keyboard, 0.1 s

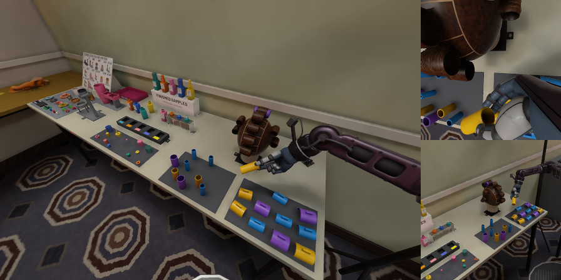R 159 401 320, -92 36 -14, 28 88 39, 20, tips 13 23 104, 20 55 105, 5 56 105, -8 36 47, -18 35 43. Base. Head 0 42. Camera 1338, 0 67 74, 100 0 0

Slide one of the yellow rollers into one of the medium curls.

> d6 r2 w2 k2 e3 j2 x15
